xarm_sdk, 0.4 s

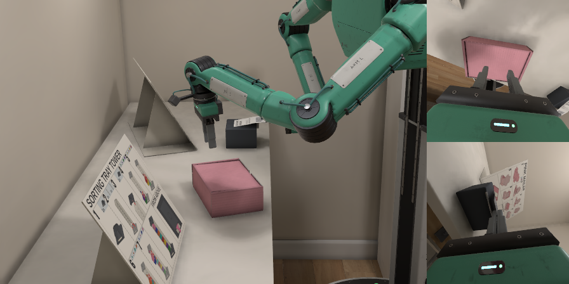R 274 -434 91, 95 -30 -6, 6 -2 100, 0. L 575 -14 185, -9 0 -100, -1 -100 0, 44. Base. Camera 980 1708 812, -22 -92 -34, -97 24 -3
right.set_servo_cartesian([274.0, -433.5, 91.4, 93.3, 0.0, 72.6])
right.set_gripper_position(1)
left.set_servo_cartesian([575.2, -14.5, 184.7, 179.8, 5.1, -0.7])
left.set_gripper_position(339)
base.move(0.0, 0.0, 0.0)

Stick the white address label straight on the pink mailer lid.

right.set_servo_cartesian([256.1, -428.3, 131.1, 93.3, -0.1, 72.6])
right.set_gripper_position(10)
left.set_servo_cartesian([574.9, -14.5, 185.0, 179.8, 5.1, -0.7])
